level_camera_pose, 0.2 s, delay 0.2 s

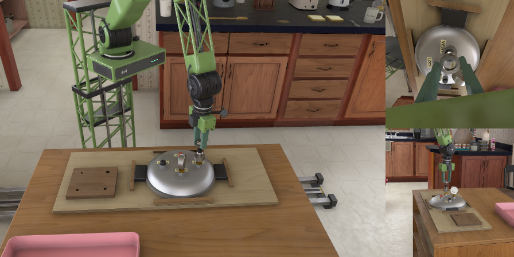R 59 727 989, 0 100 0, 46 0 -89, 41. Base. Camera 889, 2 55 83, 100 -4 0
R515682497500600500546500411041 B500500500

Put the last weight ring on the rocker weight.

R515687497500600500546500411032
